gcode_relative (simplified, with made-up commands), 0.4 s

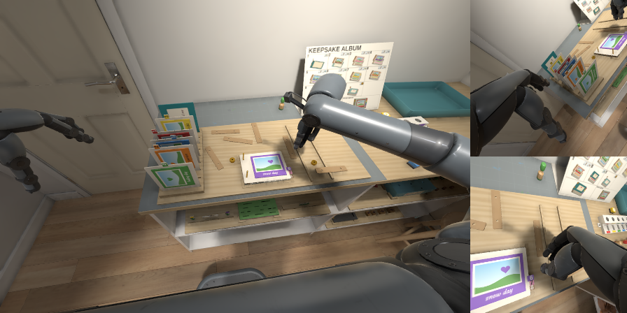R 511 -290 110, -28 27 -92, 68 -63 -39, 14, tips 16 32 124, 25 62 125, 6 62 125, -13 40 67. L 372 294 307, 0 1 -100, -94 34 0, 96, tips 17 13 122, 29 -106 123, 6 -107 125, -18 -107 121. Base. Head -8 52. Camera 125 -10 573, 61 -9 -79, -14 -99 0

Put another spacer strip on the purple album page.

T1 G91 G1 X12.4 Y1.7 Z1.2 A-2.6 B-5.3 C26.7 S14.1
